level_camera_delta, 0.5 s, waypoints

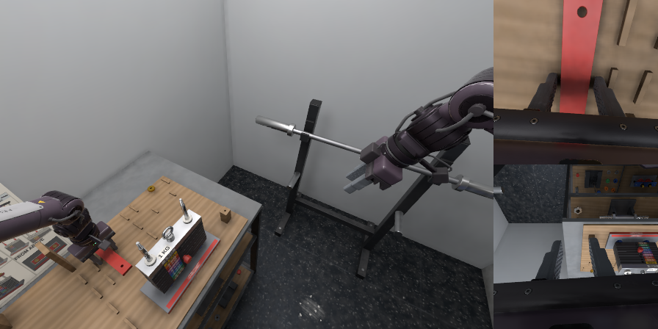R 262 405 351, -35 92 19, -43 3 -90, 34. L -483 735 311, 0 100 0, -50 0 -86, 48. Base. Camera 761, 0 70 72, 100 0 0

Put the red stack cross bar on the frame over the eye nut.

R499500501 L500498500501500500453 B500500500
